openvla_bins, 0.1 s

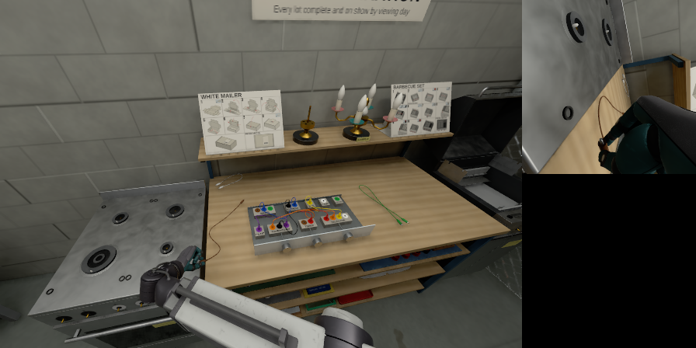R -242 357 755, 55 50 67, -28 -65 71, 0, tips 13 42 122, 16 62 122, 7 33 71, -8 29 64, -17 31 57. Base. Camera 825, 0 -79 -61

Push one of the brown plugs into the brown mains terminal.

140 133 137 125 134 127 0 130 128 129 128 128 128 128 128 128 128 128 128 128 128 127 128 128 128
